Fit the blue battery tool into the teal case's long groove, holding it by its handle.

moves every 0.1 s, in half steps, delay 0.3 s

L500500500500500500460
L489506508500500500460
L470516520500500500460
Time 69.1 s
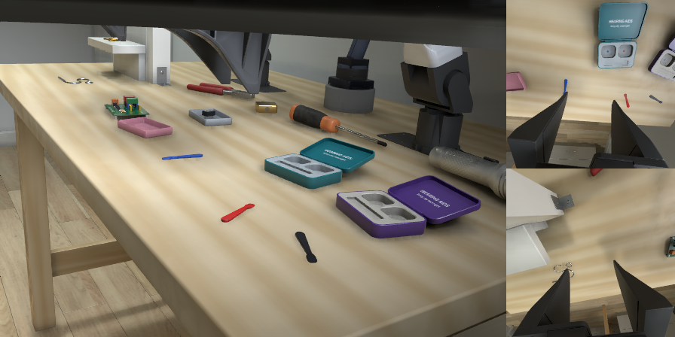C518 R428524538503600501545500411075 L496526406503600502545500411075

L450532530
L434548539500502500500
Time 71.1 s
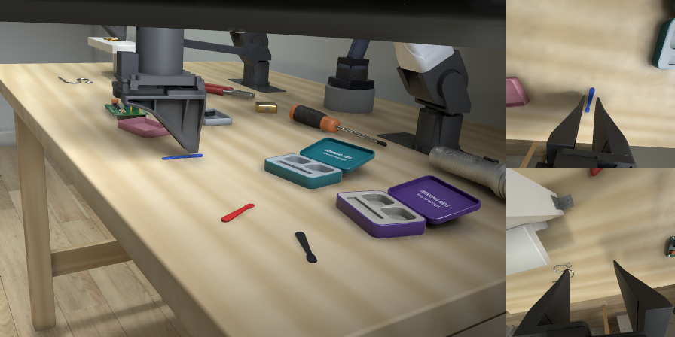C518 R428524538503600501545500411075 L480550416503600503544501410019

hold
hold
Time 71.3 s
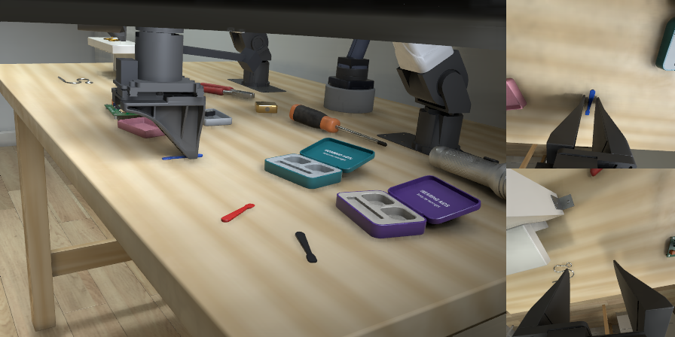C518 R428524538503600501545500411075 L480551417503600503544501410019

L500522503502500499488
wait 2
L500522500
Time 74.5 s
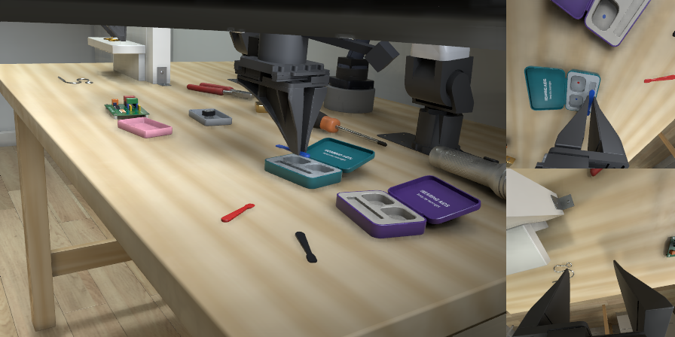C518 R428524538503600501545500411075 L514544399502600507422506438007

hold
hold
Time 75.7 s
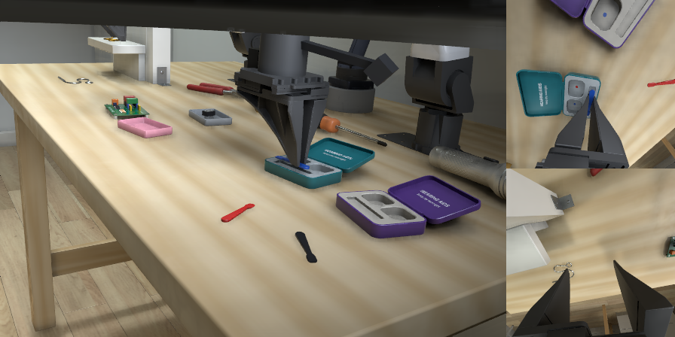C518 R428524538503600501545500411075 L514547399502600507422506438007

hold
hold
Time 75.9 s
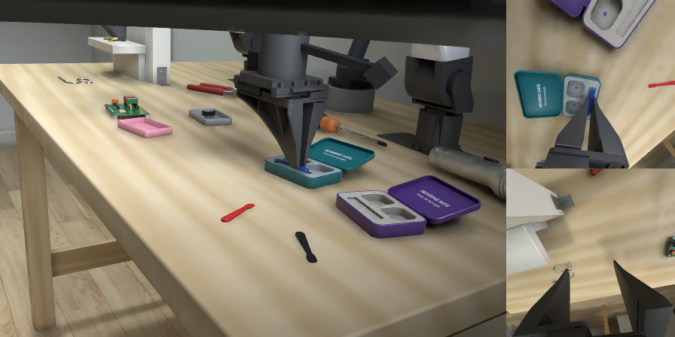C518 R428524538503600501545500411075 L514548399502600507422506438007

L502512499502500499505
hold
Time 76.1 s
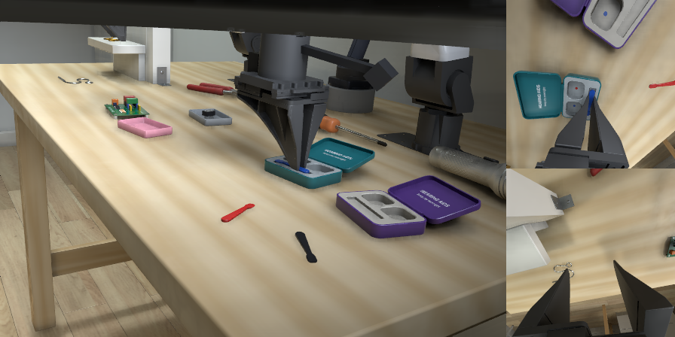C518 R428524538503600501545500411075 L514548399502600507422505438007

L502514499500500500500
hold
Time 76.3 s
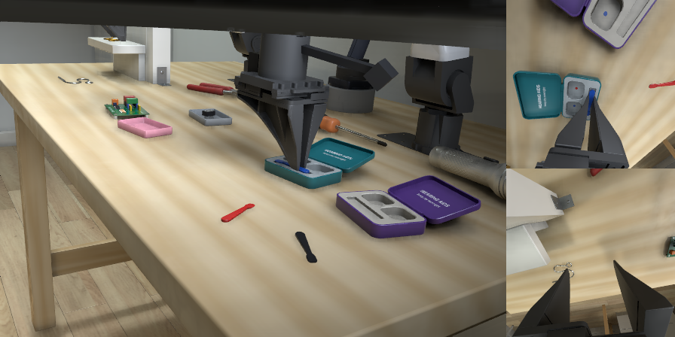C518 R428524538503600501545500411075 L514548399502600507422506438012

hold
hold
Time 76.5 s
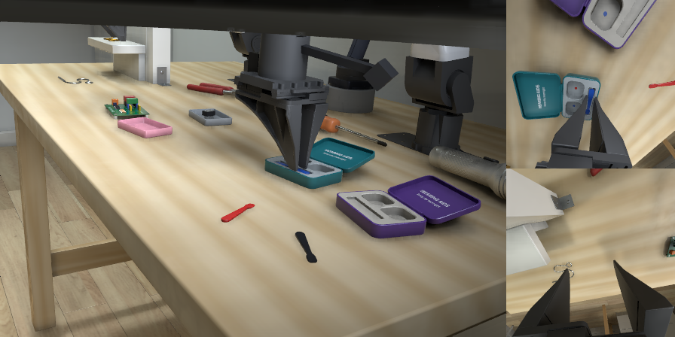C518 R428524538503600501545500411075 L514548399501600507422505438012

L502510499
L500500497
L498484497
L495456496
L494430495
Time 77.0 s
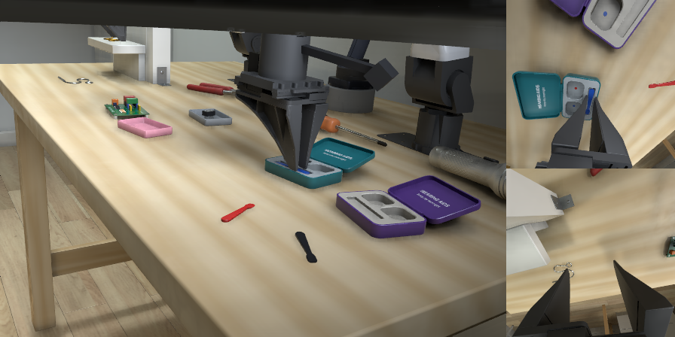C518 R428524538503600501545500411075 L514548399502600507422505438012

L496410495
L497406500
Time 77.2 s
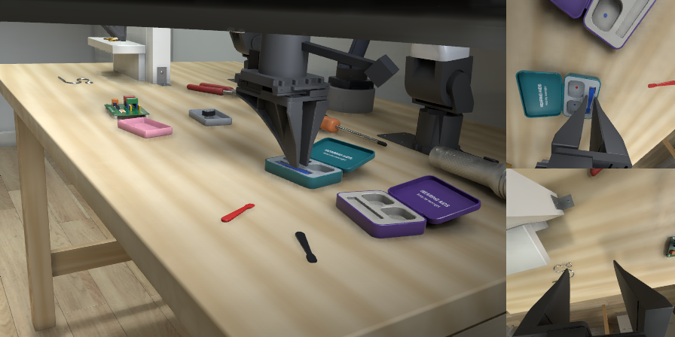C518 R428524538503600501545500411075 L514545399503600508422507438012

L502422499
L504446499
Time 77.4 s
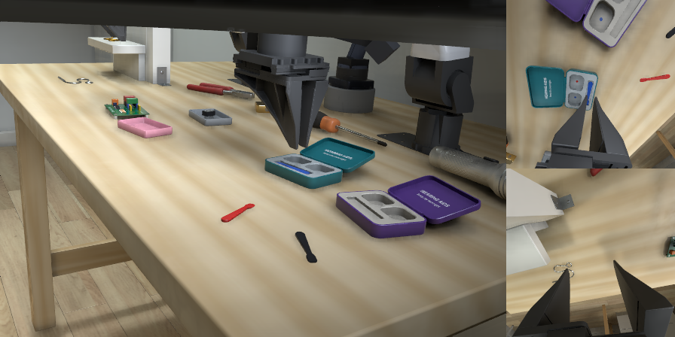C518 R428524538503600501545500411075 L513534399502600507422506438012

L504470502
hold
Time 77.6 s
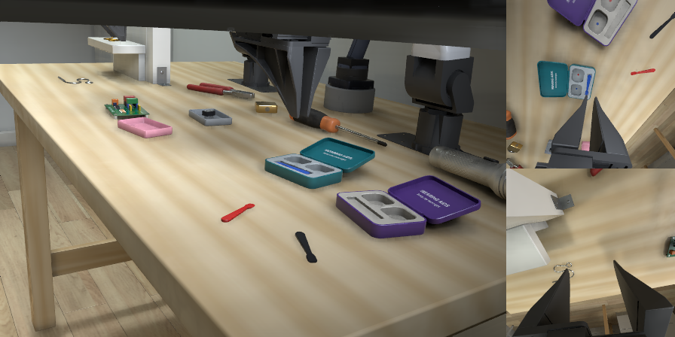C518 R428524538503600501545500411075 L514527398502600507422506438012

hold
hold
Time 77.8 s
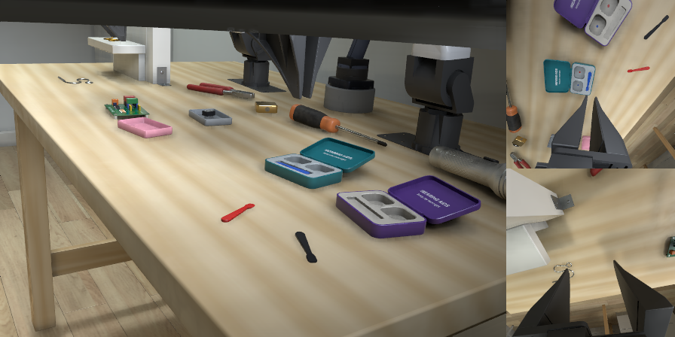C518 R428524538503600501545500411075 L514525399502600507422506438012

hold
hold
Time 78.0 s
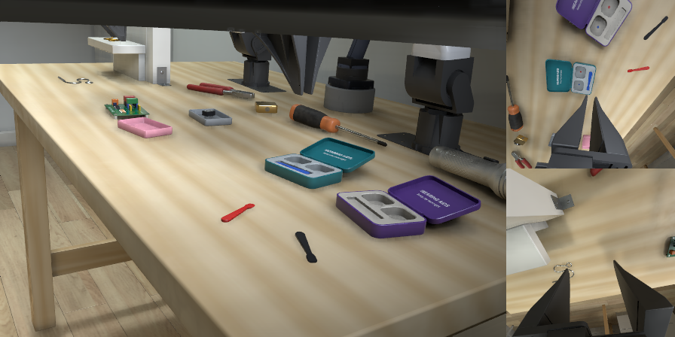C518 R428524538503600501545500411075 L514525399502600507422506438012

hold
hold
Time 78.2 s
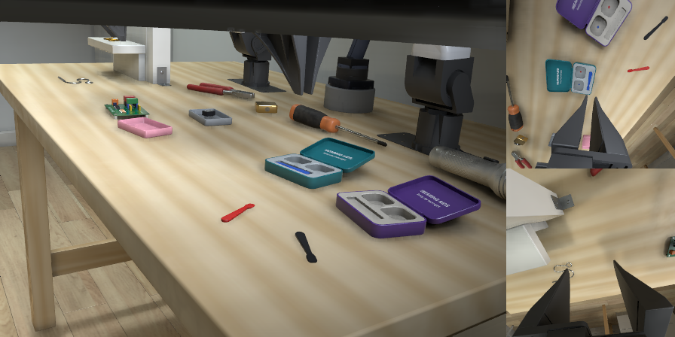C518 R428524538503600501545500411075 L514525399502600507422506438012

hold
hold
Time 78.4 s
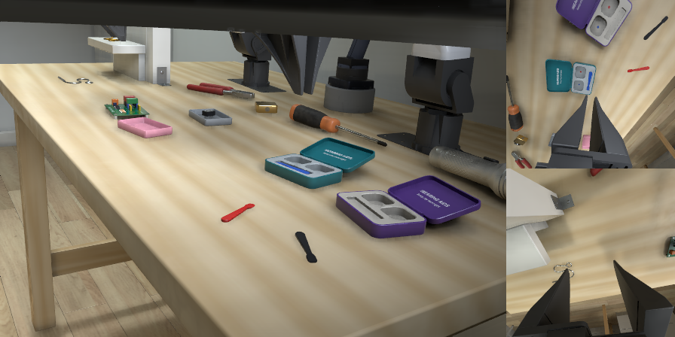C518 R428524538503600501545500411075 L514525399502600507422506438012

hold
hold
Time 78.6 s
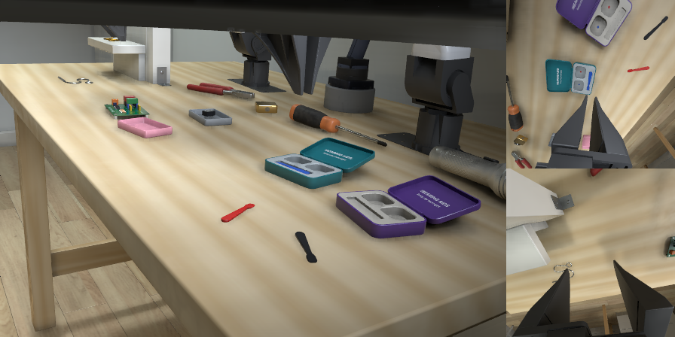C518 R428524538503600501545500411075 L514525399502600507422506438012

hold
hold
hold
hold
hold
hold
L500494500
hold
hold
hold
hold
hold
hold
hold
hold
hold
hold
hold
hold
hold
hold
hold
hold
hold
hold
hold
hold
hold
hold
hold
hold
hold
hold
hold
hold
hold
hold
hold
hold
hold
hold
hold
hold
hold
L500494500
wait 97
done
